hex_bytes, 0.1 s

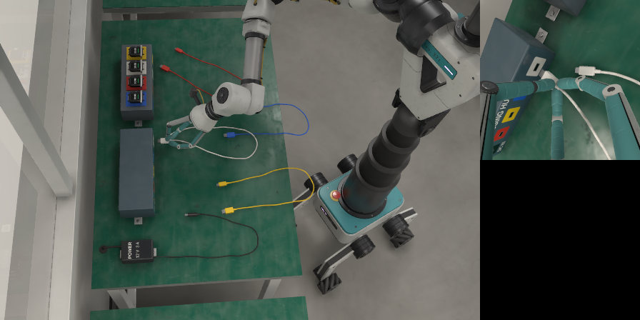R -125 1509 818, -61 79 -5, 78 62 7, 5, tips 0 -14 196, 6 -1 200, -6 -1 200. Base. Camera 1544, 5 89 45, 100 -6 0

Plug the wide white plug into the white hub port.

800800800800800800E65800800800800800800800800800800800800
